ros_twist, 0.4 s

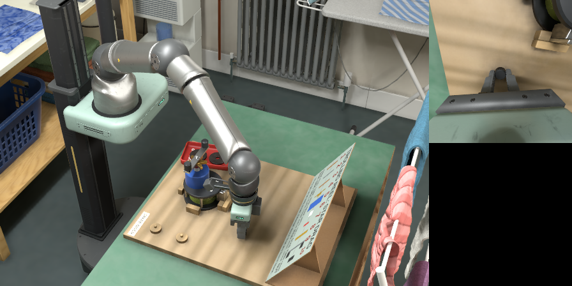R 631 -334 33, 0 0 -100, -25 97 0, 24. Camera 992 -1269 1190, -32 69 -65, 91 42 -1

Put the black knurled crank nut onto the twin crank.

twist: {linear: {x: -0.023, y: 0.012, z: 0.086}, angular: {x: 0.00, y: 0.00, z: 0.59}}
gripper: {position: 0.000}
